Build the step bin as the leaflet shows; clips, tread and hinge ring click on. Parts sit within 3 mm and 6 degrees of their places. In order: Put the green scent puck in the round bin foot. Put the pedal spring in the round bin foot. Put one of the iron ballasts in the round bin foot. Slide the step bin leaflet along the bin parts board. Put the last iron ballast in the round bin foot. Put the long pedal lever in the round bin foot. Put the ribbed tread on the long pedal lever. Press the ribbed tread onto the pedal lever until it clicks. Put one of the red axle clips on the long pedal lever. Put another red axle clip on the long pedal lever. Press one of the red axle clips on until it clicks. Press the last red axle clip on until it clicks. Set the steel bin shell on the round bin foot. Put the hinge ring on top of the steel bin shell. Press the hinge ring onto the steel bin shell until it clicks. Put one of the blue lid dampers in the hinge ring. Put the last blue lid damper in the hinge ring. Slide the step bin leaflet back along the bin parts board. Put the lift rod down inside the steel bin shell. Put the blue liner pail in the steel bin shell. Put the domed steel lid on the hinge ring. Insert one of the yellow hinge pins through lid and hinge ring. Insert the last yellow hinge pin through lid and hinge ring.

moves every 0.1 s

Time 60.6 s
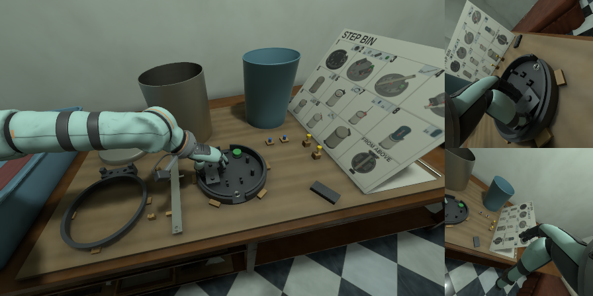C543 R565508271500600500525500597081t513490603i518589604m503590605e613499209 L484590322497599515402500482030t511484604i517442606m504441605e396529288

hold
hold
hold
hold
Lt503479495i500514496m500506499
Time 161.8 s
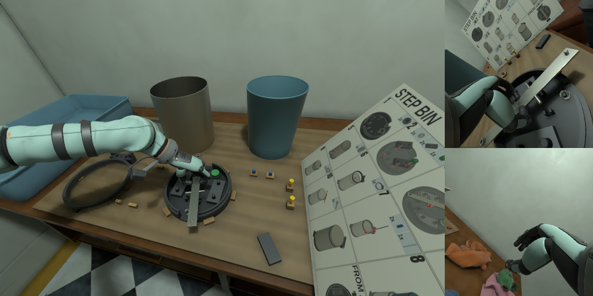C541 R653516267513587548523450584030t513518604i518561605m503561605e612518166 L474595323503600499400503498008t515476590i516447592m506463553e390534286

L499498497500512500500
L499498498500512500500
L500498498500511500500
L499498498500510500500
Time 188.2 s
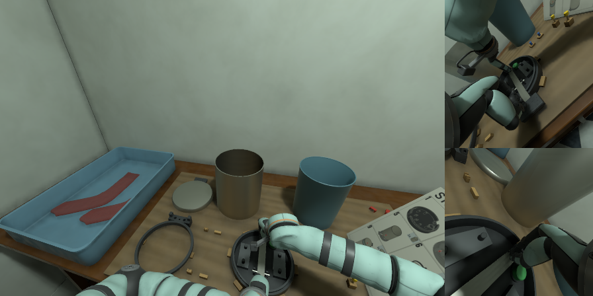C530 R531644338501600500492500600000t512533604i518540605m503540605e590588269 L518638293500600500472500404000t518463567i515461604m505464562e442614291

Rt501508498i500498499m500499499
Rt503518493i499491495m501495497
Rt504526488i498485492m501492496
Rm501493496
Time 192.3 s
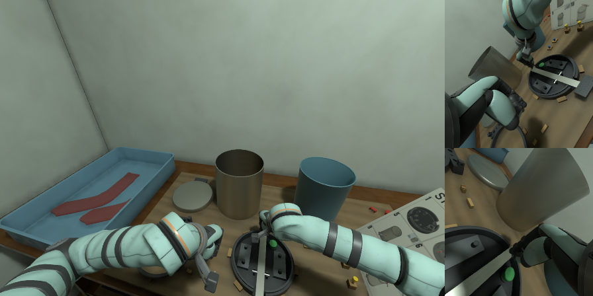C530 R531634338501600500493500600000t510537602i519541605m503542606e592584270 L489610310500600500450500414000t518463567i514459605m505464562e411597298

L461470522500507500500e458480486
L460470522500508501500e462481484
L460471523500508501500e467483482
L461471523500508500500e472485482
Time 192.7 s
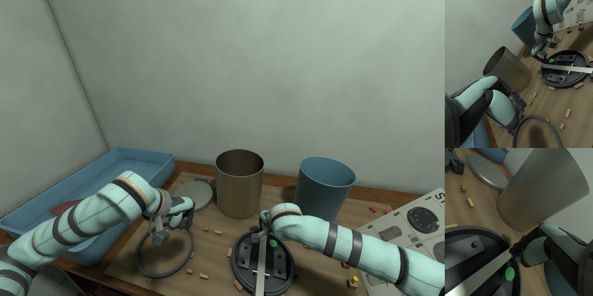C530 R531634338501600500493500600000t511537602i519541605m503542606e593584270 L473598319500600499441500420000t518463567i514459605m505464562e394588290

L461470523501507500500e478486485
L463471521501507501500e484488489
L466473520500507501500e489490493
L473479516500506501500
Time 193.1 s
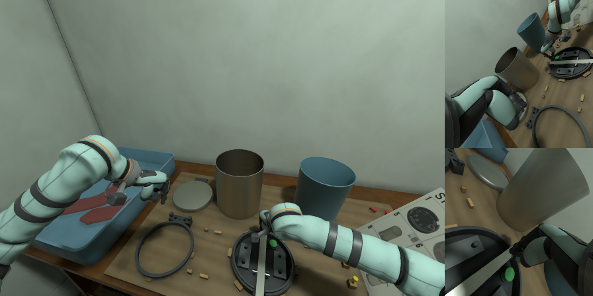C530 R531634338501600500493500600000t511537602i519541605m503542606e593584270 L457586329501600499432500427000t518463567i514459605m505464562e386582285

Rm500499500 L481485511501505501500
L491491505
hold
L501499498500500500500
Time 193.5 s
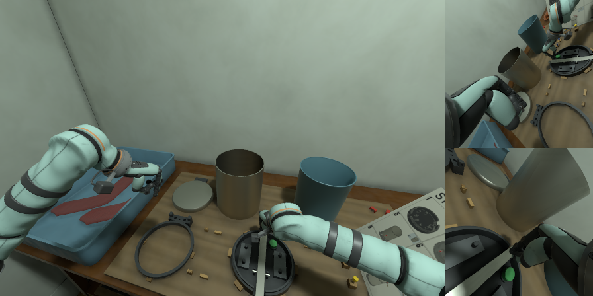C530 R531634338501600500493500600000t511537602i519541605m503542606e593584270 L451582333500600500429500430000t518463567i514459605m505464562e384580284

Rm500499499
hold
Rt501500500
hold
L502499498
hold
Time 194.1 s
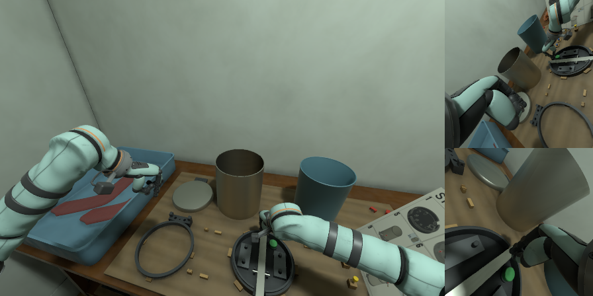C530 R531634338501600500493500600000t511536603i519541605m503542605e593584270 L451583332500600500429500430000t518463567i514459605m505464562e384580284

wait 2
Rt500499500i500502500
Rt500489503i500514503m501495494
Rt499476503i500531503m502490479
Rt499463502i497542500m503493465
Rt501463498i498537497m501499467
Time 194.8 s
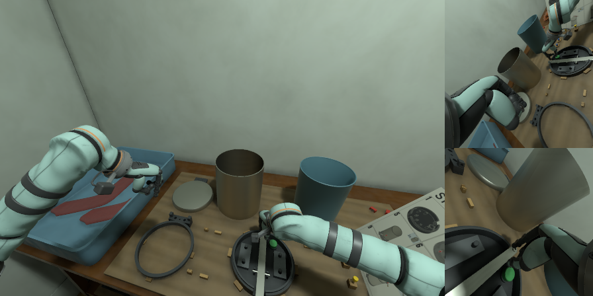C530 R531634338501600500493500600019t510517606i519564609m505532585e593584270 L451583332500600500429500430000t518463567i514459605m505464562e384580284

Rt502473497i496521496
Rt502485497i497514496
Ri497509497m500501497
Rm500501497
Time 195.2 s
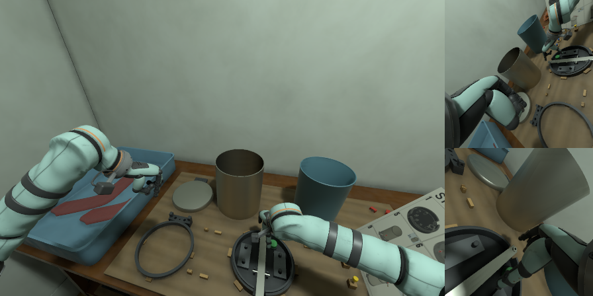C530 R531634338501600500493500600056t512491603i515584606m505535565e593584270 L451583332500600500429500430000t518463567i514459605m505464562e384580284

Rt501499500
R500497498t501507502i499497501
R500482497t500513501i499491501
R499464495t500516501i499488501e506480505
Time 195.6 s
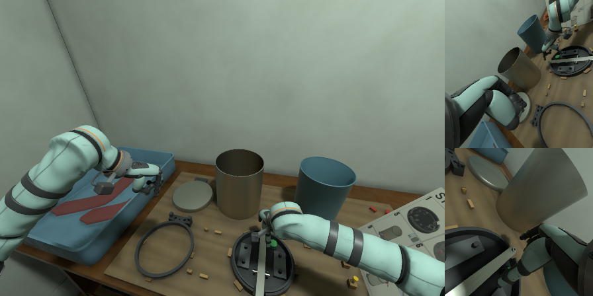C530 R531633338501600499493501600057t513492604i513587605m505536563e593583270 L451583332500600500429500430000t518463567i514459605m505464562e384580284

R499454493500499500500t500512500i500488500e507473506
R498449491t500511500i500489500e506471505
R498447491500499500500t500512500i500488500e505470505
R498447491500499500500t500511500i500488500
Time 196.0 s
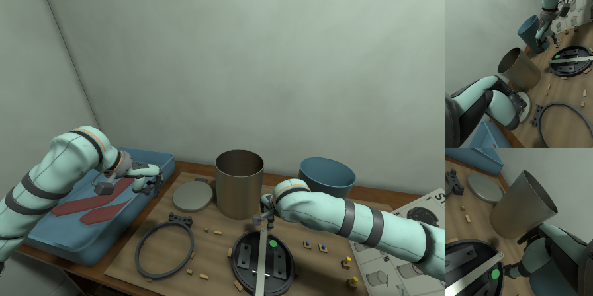C530 R530610335500600500491500600030t513510605i513570606m505536563e596570273 L452583333500600500429500430000t518463567i514459605m505464562e384581284

R498447491500498500500t500504500i500495500m500500499
R499447491t500497500
R499448491499499500500t500501500i500498500 L501498499
R499447491499499500500t500505499i500492499
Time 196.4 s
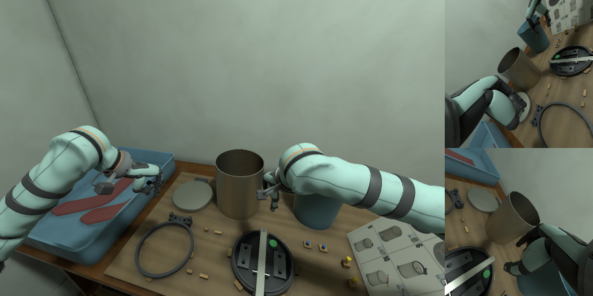C530 R529587331500600500489500599025t513513605i513564606m505536562e597555274 L452583333500600500429500430000t518463567i514459605m505464562e384581284

R500447492500499500500t501517497i502482496m500500498
R502447494500498500500t500502500i500499500m500500501
R504447496
R507447498500499500500
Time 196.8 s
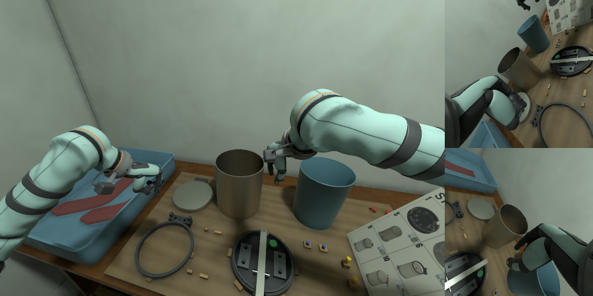C530 R529564329500600500487500599014t513520604i513557605m505536562e597540273 L452583333500600500429500430000t518463567i514459605m505464562e384581284

R512449501
R517451506500499500500t500499500e498482495
R524456513500498500500
R529463521
